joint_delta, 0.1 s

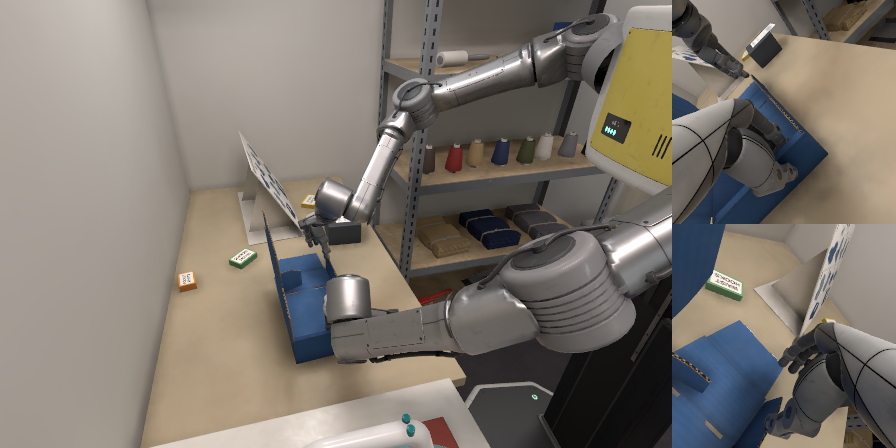R joints 61 36 -94 75 49 -82 130, 687 -285 90, -11 -1 -99, 41 -91 -4, 64, tips 12 11 134, 25 91 135, 6 91 135, -11 91 132. L joints 61 24 -99 48 -40 31 90, 644 8 53, 7 0 -100, -4 100 0, 4, tips 17 -39 134, 25 -60 136, 7 -58 135, -11 -53 130. Torso joints 914. Base. Camera 691 599 700, -5 -86 -51, -100 6 0

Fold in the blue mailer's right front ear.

R500537484540471543445500t500500500i500500500m500500500r500499500 L499498500496501503497496t495463482i495526487m500503498r500505498 B500500500
